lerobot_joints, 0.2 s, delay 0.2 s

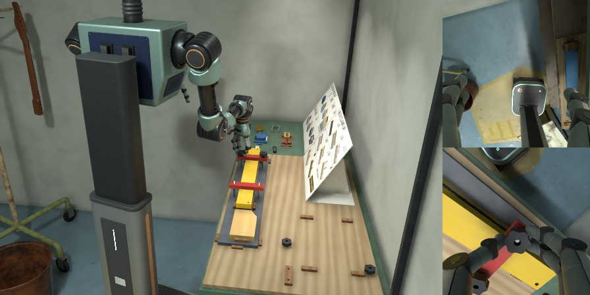R joints 15 -4 80 -3 -94 -57, 502 -214 110, 0 0 -100, 54 84 0, 24, tips 0 -21 145, 12 20 146, -12 20 146. L joints 38 -7 77 -6 -114 92, 594 181 288, 0 0 -100, 0 -100 0, 126, tips 0 75 145, 12 -74 147, -12 -74 147. Torso joints 901. Base. Camera -1102 -833 936, 83 37 -42, 41 -91 0
{"right_j1.pos": 14.7, "right_j2.pos": -3.5, "right_j3.pos": 79.7, "right_j4.pos": -3.5, "right_j5.pos": -94.2, "right_j6.pos": -56.8, "right_grip.pos": 19, "right_thumb_x.pos": 0.0, "right_thumb_y.pos": -21.3, "right_thumb_z.pos": 144.6, "right_index_x.pos": 11.5, "right_index_y.pos": 19.9, "right_index_z.pos": 146.1, "right_middle_x.pos": -11.5, "right_middle_y.pos": 20.5, "right_middle_z.pos": 146.2, "left_j1.pos": 37.8, "left_j2.pos": -7.4, "left_j3.pos": 76.5, "left_j4.pos": -6.4, "left_j5.pos": -114.2, "left_j6.pos": 91.8, "left_grip.pos": 100, "left_thumb_x.pos": 0.0, "left_thumb_y.pos": 75.1, "left_thumb_z.pos": 145.5, "left_index_x.pos": 11.5, "left_index_y.pos": -74.1, "left_index_z.pos": 146.5, "left_middle_x.pos": -11.5, "left_middle_y.pos": -74.1, "left_middle_z.pos": 146.5, "t1.pos": 901.4, "forward.pos": 0.0, "left.pos": 0.0, "turn_left.pos": 0.0}

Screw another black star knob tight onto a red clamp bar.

{"right_j1.pos": 14.6, "right_j2.pos": -4.0, "right_j3.pos": 79.9, "right_j4.pos": -4.2, "right_j5.pos": -94.5, "right_j6.pos": -4.7, "right_grip.pos": 8, "right_thumb_x.pos": 0.0, "right_thumb_y.pos": 5.9, "right_thumb_z.pos": 132.0, "right_index_x.pos": 11.5, "right_index_y.pos": -2.3, "right_index_z.pos": 137.5, "right_middle_x.pos": -11.5, "right_middle_y.pos": -2.3, "right_middle_z.pos": 137.2, "left_j1.pos": 37.8, "left_j2.pos": -7.4, "left_j3.pos": 76.7, "left_j4.pos": -6.4, "left_j5.pos": -114.3, "left_j6.pos": 91.8, "left_grip.pos": 100, "left_thumb_x.pos": 0.0, "left_thumb_y.pos": 75.2, "left_thumb_z.pos": 145.4, "left_index_x.pos": 11.5, "left_index_y.pos": -74.1, "left_index_z.pos": 146.5, "left_middle_x.pos": -11.5, "left_middle_y.pos": -74.1, "left_middle_z.pos": 146.5, "t1.pos": 901.4, "forward.pos": 0.0, "left.pos": -0.1, "turn_left.pos": 0.0}
